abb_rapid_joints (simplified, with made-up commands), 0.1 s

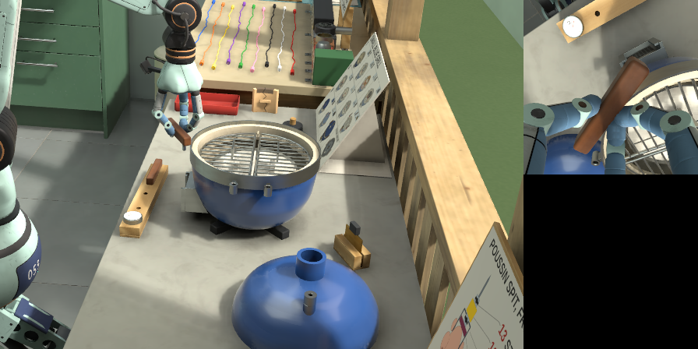R joints -16 -7 110 -4 66 -14, 344 89 239, 0 -2 -100, 85 53 -1, 11, tips 0 -18 146, 4 10 141, -6 10 142. Torso joints 160. Base. Camera 571 -1382 901, -3 89 -46, 100 6 6
MoveAbsJ [-16.1,-7.1,110.5,-4.4,66.2,-14.3], v10, fine, tool0;
g_MoveTo 10.6;
Set_thumb [0.0,-18.0,145.9];
Set_index [4.2,9.7,141.3];
Set_middle [-6.0,9.6,141.9];
Set_torso [159.8];
Set_base [0.0,0.0,0.0];

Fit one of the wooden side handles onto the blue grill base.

MoveAbsJ [-11.1,-2.0,101.1,-4.2,70.6,-35.9], v400, fine, tool0;
g_MoveTo 24.1;
Set_thumb [0.0,14.7,124.0];
Set_index [-20.4,-11.5,116.3];
Set_middle [19.8,-11.6,116.7];
